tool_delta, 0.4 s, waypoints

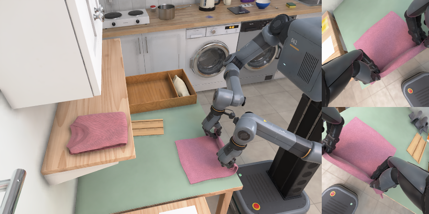R 236 835 769, 43 90 5, -89 43 -16, 3, tips 17 34 125, 24 54 125, 6 53 125, -14 43 56. L 269 835 608, 41 90 12, 89 -42 17, 0, tips 16 -35 125, 24 -52 125, 6 -52 125, -14 -43 56. Base. Camera 1699, -3 64 77, 100 5 0

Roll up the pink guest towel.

R500508497522501500497t502518494i499491497m500493497r500500500 L500492497478500499500t502481493i499510496m500508496r500500500 B500500500
